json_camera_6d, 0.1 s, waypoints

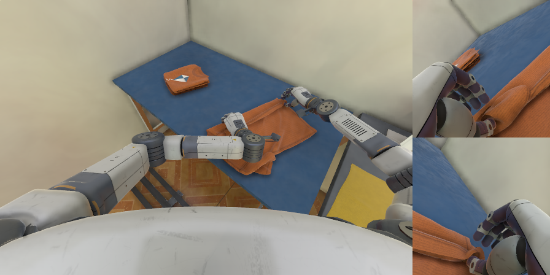R 410 -192 751, -15 4 99, -24 -97 0, 21, tips 15 29 124, 21 65 125, 4 65 125, -13 65 122, -27 67 110. L 120 -54 653, -10 10 99, 18 98 -8, 21, tips 15 -29 125, 21 -65 125, 4 -65 126, -13 -65 122, -28 -67 109. Base. Head 0 57. Camera 562, 0 -54 -84
{"right": {"position": [0.410, -0.192, 0.751], "rotation": [-0.958, 0.240, -0.157, -0.244, -0.970, 0.003], "gripper": 0.021, "thumb": [0.015, 0.029, 0.124], "index": [0.021, 0.065, 0.125], "middle": [0.004, 0.065, 0.125], "ring": [-0.013, 0.065, 0.122], "little": [-0.027, 0.067, 0.110]}, "left": {"position": [0.120, -0.054, 0.653], "rotation": [0.979, -0.171, 0.112, 0.180, 0.981, -0.077], "gripper": 0.021, "thumb": [0.015, -0.029, 0.125], "index": [0.021, -0.065, 0.125], "middle": [0.004, -0.065, 0.126], "ring": [-0.013, -0.065, 0.122], "little": [-0.028, -0.067, 0.109]}, "base": [0.000, 0.000, 0.000], "head": [0.001, 0.998]}

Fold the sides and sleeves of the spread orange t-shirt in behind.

{"right": {"position": [0.413, -0.191, 0.746], "rotation": [-0.958, 0.240, -0.157, -0.243, -0.970, 0.003], "gripper": 0.022, "thumb": [0.015, 0.028, 0.125], "index": [0.021, 0.066, 0.125], "middle": [0.004, 0.065, 0.125], "ring": [-0.012, 0.065, 0.122], "little": [-0.027, 0.068, 0.110]}, "left": {"position": [0.122, -0.051, 0.647], "rotation": [0.979, -0.173, 0.108, 0.183, 0.979, -0.092], "gripper": 0.021, "thumb": [0.015, -0.029, 0.125], "index": [0.021, -0.065, 0.125], "middle": [0.004, -0.065, 0.126], "ring": [-0.013, -0.065, 0.122], "little": [-0.028, -0.067, 0.110]}, "base": [0.001, 0.000, 0.000], "head": [0.001, 0.993]}
